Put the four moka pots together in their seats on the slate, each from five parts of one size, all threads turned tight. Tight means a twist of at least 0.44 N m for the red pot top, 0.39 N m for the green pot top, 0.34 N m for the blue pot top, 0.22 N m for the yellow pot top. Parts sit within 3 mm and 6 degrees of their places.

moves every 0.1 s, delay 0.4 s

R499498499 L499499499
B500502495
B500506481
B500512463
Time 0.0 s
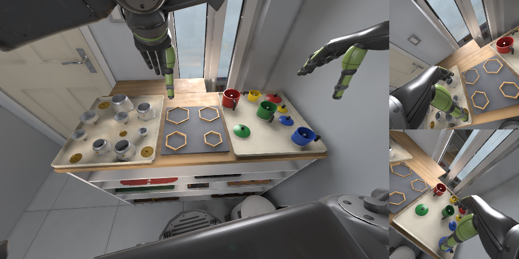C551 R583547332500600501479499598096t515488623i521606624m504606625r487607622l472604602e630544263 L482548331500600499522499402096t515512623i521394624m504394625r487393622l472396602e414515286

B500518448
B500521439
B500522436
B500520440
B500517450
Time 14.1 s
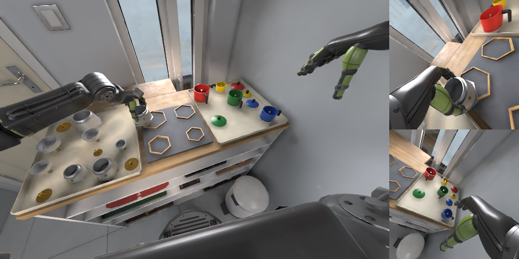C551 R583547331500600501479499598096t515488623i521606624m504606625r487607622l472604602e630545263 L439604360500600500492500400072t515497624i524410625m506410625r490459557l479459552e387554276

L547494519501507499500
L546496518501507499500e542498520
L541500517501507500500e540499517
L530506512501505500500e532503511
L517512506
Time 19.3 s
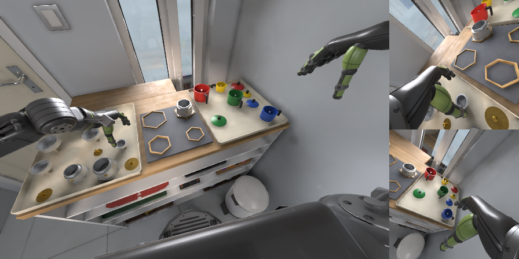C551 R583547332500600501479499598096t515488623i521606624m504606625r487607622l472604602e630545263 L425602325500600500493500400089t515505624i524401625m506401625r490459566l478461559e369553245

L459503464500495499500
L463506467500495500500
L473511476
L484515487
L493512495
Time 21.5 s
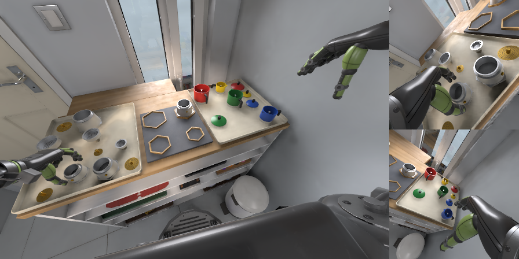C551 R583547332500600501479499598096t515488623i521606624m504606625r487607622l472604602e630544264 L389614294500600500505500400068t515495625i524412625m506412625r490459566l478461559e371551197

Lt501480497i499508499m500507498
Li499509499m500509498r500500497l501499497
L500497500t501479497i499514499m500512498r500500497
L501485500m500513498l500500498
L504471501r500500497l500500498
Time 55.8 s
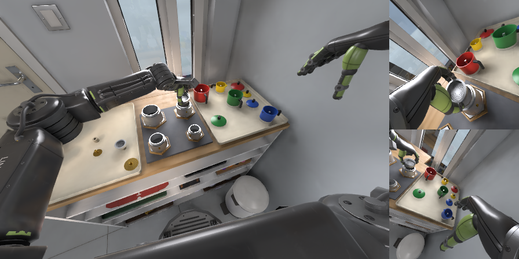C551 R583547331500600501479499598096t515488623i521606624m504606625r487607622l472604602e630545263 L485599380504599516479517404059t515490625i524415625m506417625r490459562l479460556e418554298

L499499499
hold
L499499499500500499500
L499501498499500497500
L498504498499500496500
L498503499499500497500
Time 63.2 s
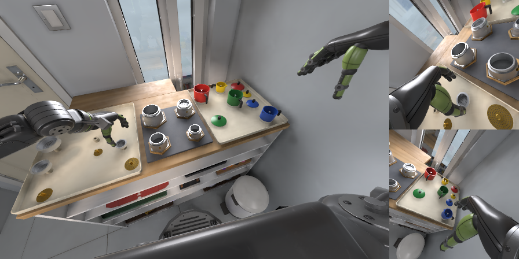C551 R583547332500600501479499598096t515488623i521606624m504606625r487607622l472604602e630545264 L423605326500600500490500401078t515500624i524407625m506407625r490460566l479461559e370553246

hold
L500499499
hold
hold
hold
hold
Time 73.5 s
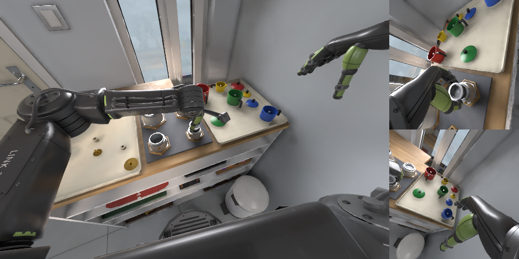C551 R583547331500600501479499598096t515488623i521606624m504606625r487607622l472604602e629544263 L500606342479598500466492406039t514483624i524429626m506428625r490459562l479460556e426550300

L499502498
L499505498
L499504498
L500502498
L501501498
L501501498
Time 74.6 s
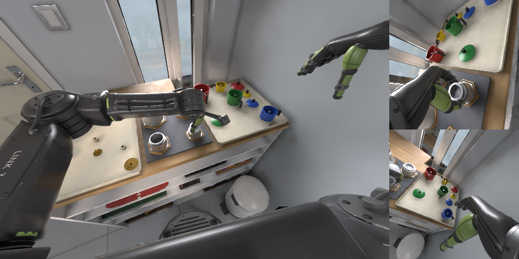C551 R583547331500600501479499598096t515488623i521606624m504606625r487607622l472604602e630544263 L500608341480598499466493406039t514483624i524428626m506428625r490459562l479460556e426551300

L497502499497500496500
hold
hold
L498499498499500500500
L498497498
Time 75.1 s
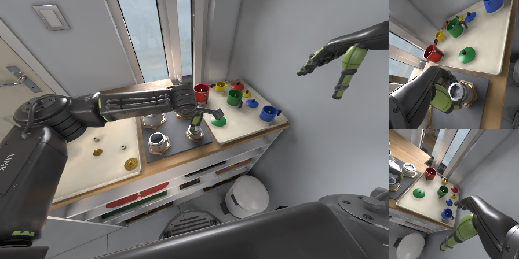C551 R583547331500600501479499598096t515488623i521606624m504606625r487607622l472604602e630544263 L500608342491599494465491407039t515483625i524429626m506429624r490459562l479460556e422553299

L499495499
L499494499
L499494499
hold
hold
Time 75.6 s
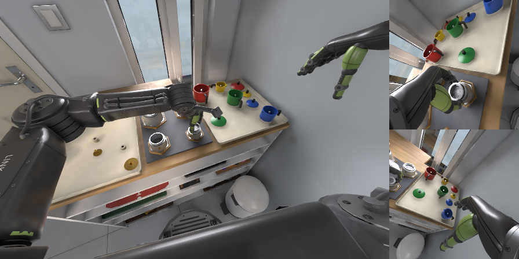C551 R583547331500600501479499598096t515488623i521606624m504606625r487607622l472604602e630544263 L500607341492599492465490407039t515483625i524428626m506428625r490459562l479460556e421553299

hold
L500498499502500503500
L501498498504500506500
L501498498505500508500
L500498498505500508500
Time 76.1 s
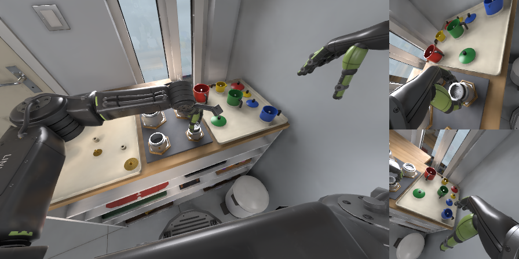C551 R583547331500600501479499598096t515488623i521606624m504606625r487607622l472604602e630544263 L500606342492599492465489407039t515483625i524428626m506428625r490459562l479460556e421552299

L500498498503500505500
L499499499
L499500499
L499500499
hold
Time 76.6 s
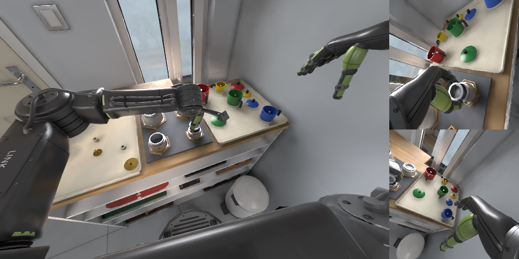C551 R583547331500600501479499598096t515488623i521606624m504606625r487607622l472604602e630544263 L500605342480598499466492406039t515483625i524428626m506428625r490459562l479460556e425550300

hold
L499502498
L499505498
L500505499
L500502499
L501501498
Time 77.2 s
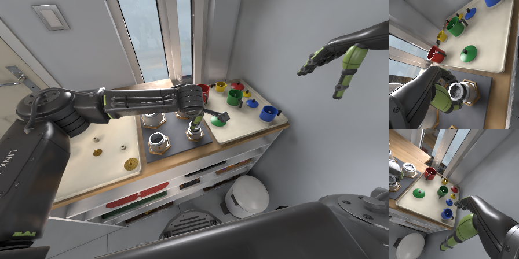C551 R583547331500600501479499598096t515488623i521606624m504606625r487607622l472604602e630544263 L500606342480598499466492406039t515483625i524428626m506428625r490459562l479460556e426549300

hold
L500500498498500497500
L498501499496500494500
L497502500496500493500
L497502500496500494500
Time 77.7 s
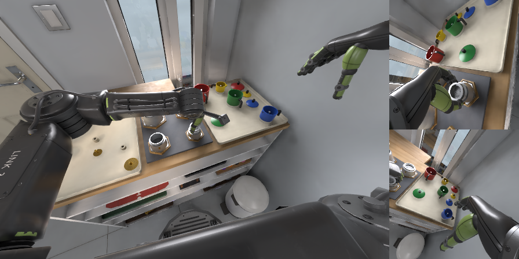C551 R583547331500600501479499598096t515488623i521606624m504606625r487607622l472604602e630544263 L500608341480598499466492406039t515483625i524428626m506428625r490459562l479460556e426551300

L497502499496500495500
L497502499496500496500
hold
hold
hold
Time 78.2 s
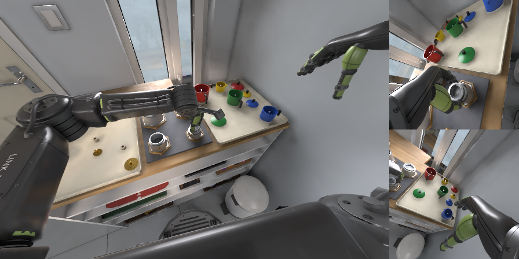C551 R583547331500600501479499598096t515488623i521606624m504606625r487607622l472604602e630544263 L500608342490599494465490407039t515483625i524429626m506429624r490459562l479460556e422553299

L498500498
L499498498
L499496498
L499494499
hold
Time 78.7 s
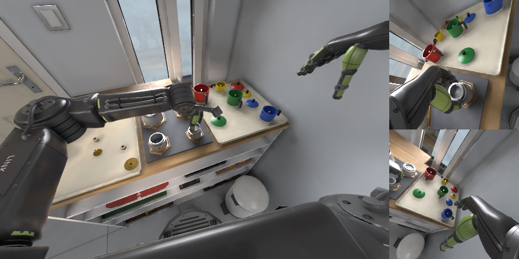C551 R583547331500600501479499598096t515488623i521606624m504606625r487607622l472604602e630544263 L500608342492599491465489407039t515483625i524429626m506429624r490459562l479460556e421554299

L499497499
hold
hold
hold
L499499498505500498500
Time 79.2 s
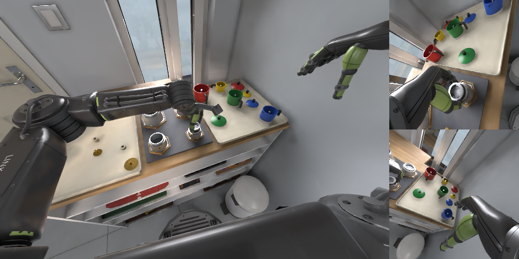C551 R583547331500600501479499598096t515488623i521606624m504606625r487607622l472604602e630544263 L500606342492599491465488407039t515483625i524429626m506428625r490459562l479460556e421553299

L498499497509500496500e490500497
L498499497510500496500
L498498497508500496500
L499499498504500498500
hold
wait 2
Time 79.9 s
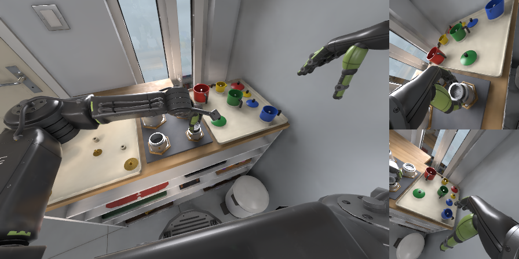C551 R583547331500600501479499598096t515488623i521606624m504606625r487607622l472604602e630544263 L500606342496600501465500406039t515483625i524429626m506428625r490459562l479460556e417553298

hold
hold
L499501498
L499503499
L499503499
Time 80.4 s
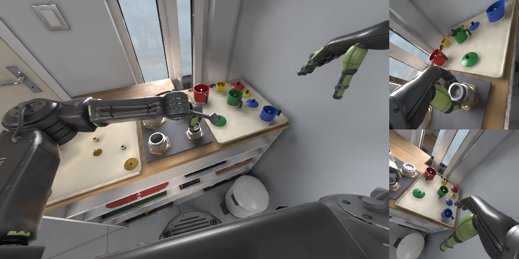C551 R583547331500600501479499598096t515488623i521606624m504606625r487607622l472604602e630544263 L500606342498600504465503406039t515483625i524429626m506428625r490459562l479460556e416554297

L499502498
L499500497
L498500497
hold
L499501498
hold
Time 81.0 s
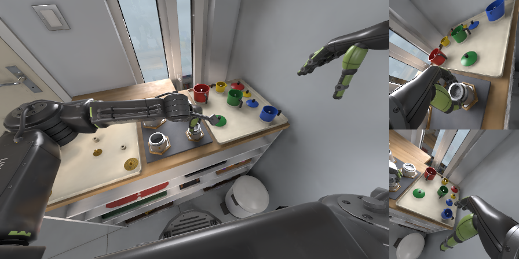C551 R583547331500600501479499598096t515488623i521606624m504606625r487607622l472604602e630544263 L500608341498600504465503406039t515483625i524429626m506428625r490459562l479460556e416555297

L499501499
hold
hold
hold
L499501499
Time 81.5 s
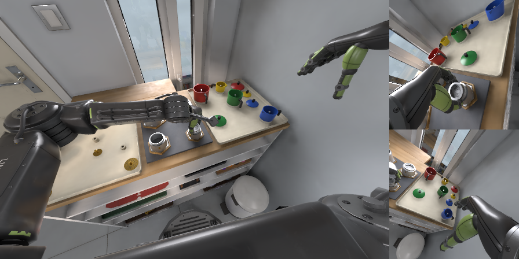C551 R583547331500600501479499598096t515488623i521606624m504606625r487607622l472604602e630544263 L499608341498600505465504406039t515482625i524428626m506428625r490459562l479460556e416556297

L499501500
hold
L499501499
hold
hold
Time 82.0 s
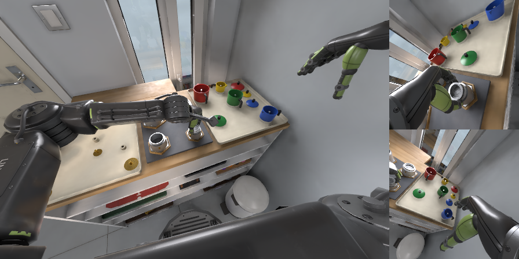C551 R583547331500600501479499598096t515488623i521606624m504606625r487607622l472604602e630544263 L499608341498600505465504406039t515482625i524428626m506429625r490459562l479460556e416556297

Lt500499500i500501500
L499502499t500501500i500499500
L499503499t500502500i500498500m500498500
L499505499t500503500i500496500m500496500
L499506498
L499506498t500501500
Lt500499500m500495503
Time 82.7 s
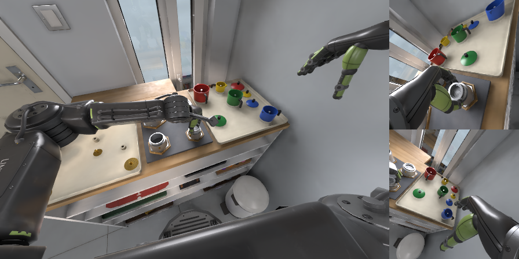C551 R583547331500600501479499598096t515488623i521606624m504606625r487607622l472604602e630544263 L500608342498600505465504406039t515483625i524428626m506430624r490459562l479460556e416556297

Lt500499500m500494503
Lm500494504
Lm501493504
Lm501492504
Lt500505500i500493500m501485504r500500501l500500501
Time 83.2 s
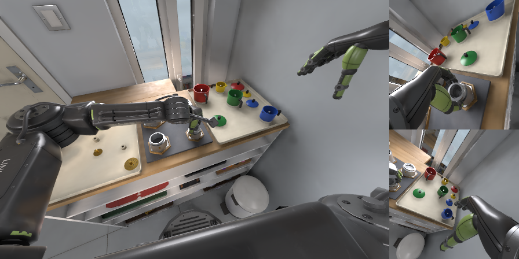C551 R583547331500600501479499598096t515488623i521606624m504606625r487607622l472604602e630544263 L500609342498600506465505407043t515485625i524425626m506429622r490459562l479460556e416556297

L498504499i500492500m500482504r500500502l500500502
L498501499499499500500m500480504
Lm500481503r500500502
L500498500m500501499r500500502l500501501
Lm500508499
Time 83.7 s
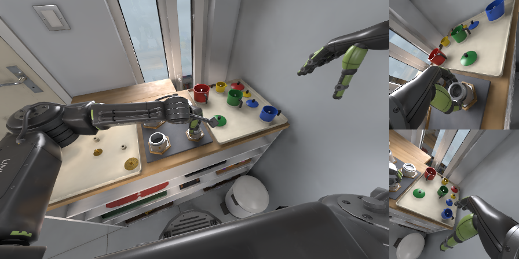C551 R583547331500600501479499598096t515488623i521606624m504606625r487607622l472604602e630544263 L500609342498600506465505406048t515486625i524421626m506427623r490459562l478460556e416556298

L499497498m500509499r500501501
Ll501500501
hold
hold
L500498499500499500500t500512500i500488500m500488500
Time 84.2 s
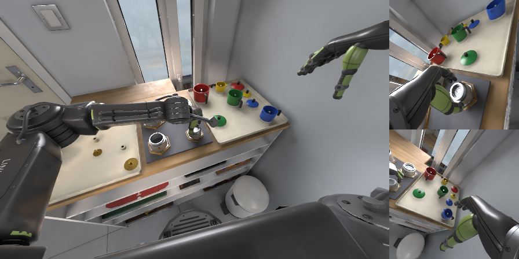C551 R583547331500600501479499598096t515488623i521606624m504606625r487607622l472604602e630544263 L500609341498600505466504406059t515490625i524417626m507414626r490459565l478461559e416556297

L500498499500498500500t500518500i500485500m500482500
L499497499
L499494499i500492499m500492499
L498486498
L495479498
L483479497500499500500
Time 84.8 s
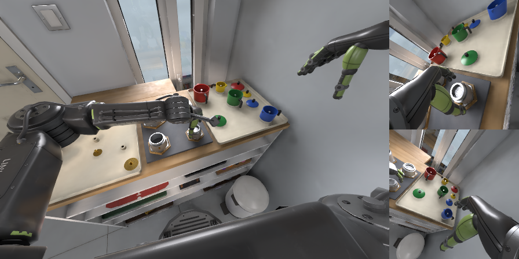C551 R583547331500600501479499598096t515488623i521606624m504606625r487607622l472604602e630544263 L500609341498600505467504406085t514503625i524404626m507403626r490460566l479461559e417556297

L471484495500497500500e477489490
L457491493500494500500e468492484
L449496492499492499500e462497479
L446499491499491499500e461500475
L445499492499491500500e462500472
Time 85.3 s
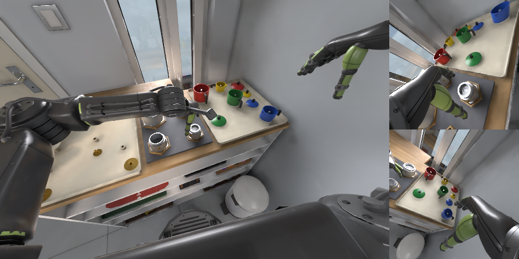C551 R583547331500600501479499598096t515488623i521606624m504606625r487607622l472604602e629544263 L495601341498600505469504405094t515508624i524399625m507399625r490460566l479461559e413553296

L446499492499492500500e464500469
L447498492500493500500e466500466
L446498492500492500500e467500463
L445499492499492499500e470500462
L445499492499492499500
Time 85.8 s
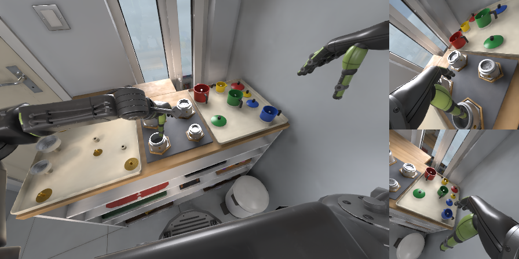C551 R583547331500600501479499598096t515488623i521606624m504606625r487607622l472604602e630545263 L468600337498600504483503401094t515508624i524399625m507399625r490460566l479461559e394551284

L445499492500492500500
L446499492500492500500
L446499492500492500500
L446499492500492500500
L445499492500492499500e489497463
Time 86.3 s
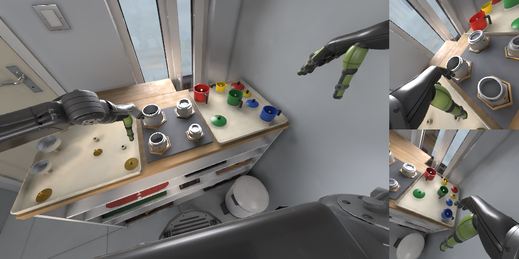C551 R583547332500600501479499598096t515488623i521606624m504606625r487607622l472604602e630544263 L438599333499600503498503400094t515508624i524399625m507399625r490460566l479461559e377551263

L446499492499492499500
L446498493499492500500
L445499493500492500500
L446499493500492500500
L447499492500493500500
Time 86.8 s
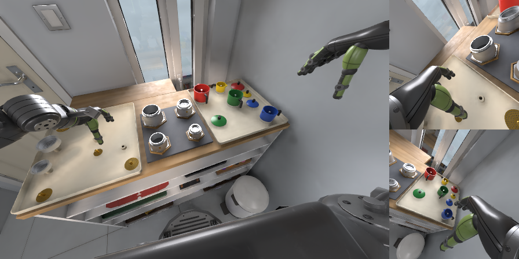C551 R583547332500600501479499598096t515488623i521606624m504606625r487607622l472604602e630545264 L406599328499600502514502401094t515508624i524399625m507399625r490460566l479461559e368551238

L446499492500493500500
L445499493500492500500
L446499493500491500500
L450501493500492500500
L456504494500492500500
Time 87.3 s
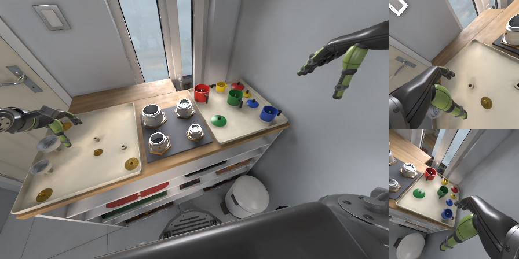C551 R583547332500600501479499598096t515488623i521606624m504606625r487607622l472604602e630545264 L380599324499600501527501404094t515508624i524399625m507399625r490460566l479461559e367552227

L468510496
L481514497500498500500
L492511498
L498505499
hold
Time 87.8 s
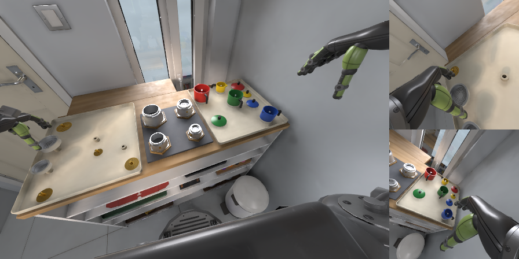C551 R583547332500600501479499598096t515488623i521606624m504606625r487607622l472604602e630545264 L353601321500600500541500409094t515508624i524399625m507399625r490460566l479461559e367552222

L501499500
hold
L501499500
hold
hold
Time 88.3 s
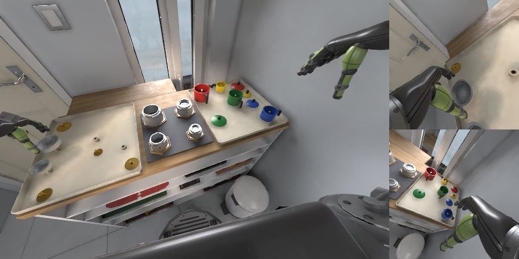C551 R583547332500600501479499598096t515488623i521606624m504606625r487607622l472604602e630545264 L350605320500600500541500409094t515508624i524399625m507399625r490460566l479461559e367553222

L501499500
L502499500
hold
hold
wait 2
L500500500
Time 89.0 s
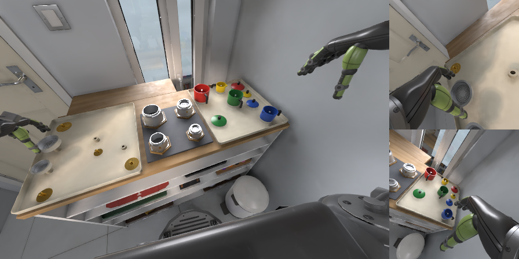C551 R583547332500600501479499598096t515488623i521606624m504606625r487607622l472604602e630545264 L351605320500600500541500409094t515508624i524399625m507399625r490460566l479461559e367553222

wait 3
L500507500
L500514501
L500514501
L500510500
hold
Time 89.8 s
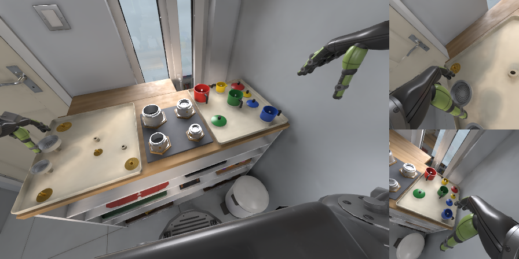C551 R583547332500600501479499598096t515488623i521606624m504606625r487607622l472604602e630545264 L350606321500600500541500409094t515508624i524399625m507399625r490460566l479461559e367553222

hold
L500499499
hold
hold
hold
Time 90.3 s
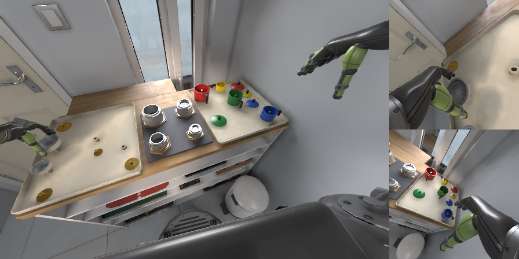C551 R583547332500600501479499598096t515488623i521606624m504606625r487607622l472604602e630545264 L350611321500600500541500409094t515508624i524399625m507399625r490460566l479461559e367554223

Lt500489500i500513500m500512500
hold
Lt500490500i500511500m500512500
Lt500498499m500505500
Lt500499500m500501500
Lr500499498l500500498
Lt500496500i500503500m500501500
Lm500502500r500500497l500500497
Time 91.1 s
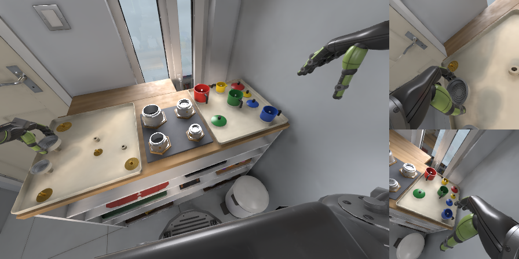C551 R583547332500600501479499598096t515488623i521606624m504606625r487607622l472604602e630545264 L350612321500600500541500409071t515497625i524411625m507411625r490460566l479461559e367554223

Lt501496500r500500498
Li499503500
Lr499499499
hold
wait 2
L501492499
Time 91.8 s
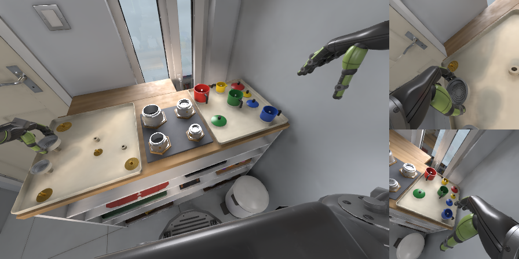C551 R583547332500600501479499598096t515488623i521606624m504606625r487607622l472604602e630545264 L350612321500600500541500409069t515497624i524412625m506413625r491460562l479460556e367554223

L501480499
L506473502
L515474506e500494505
L528478511501502500500e500495509
L540484517502505500500t499496500i500503500e500497512
L548489520502507500500e501497517
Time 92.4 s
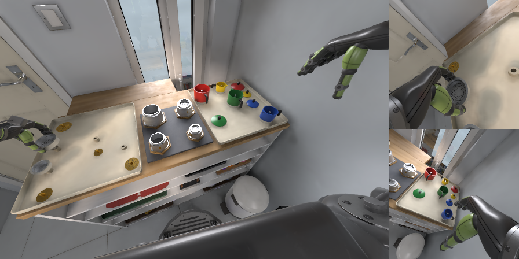C551 R583547332500600501479499598096t515488623i521606624m504606625r487607622l472604602e631545264 L351608321500600500541500409069t515497624i524412625m506413625r490459562l479460556e367554222

L550490521502506501500
L551490521503506501500
L549492520503506500500
L549491521503506500500
L549491521502505500500e508496532
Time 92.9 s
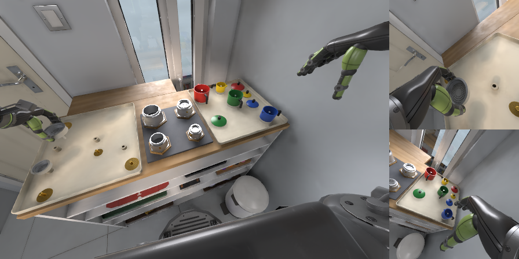C551 R583547332500600501479499598096t515488623i521606624m504606625r487607622l472604602e630545264 L366598328500600502536502407069t514496624i524412625m506413625r490459562l479460556e367552228

L550491521502505500500e509495533
Re500498498 L549491520503505500500t501497501e511496533
L549491520503506500500e513497534
L548491520503506500500e516496535
L549490521503505500500
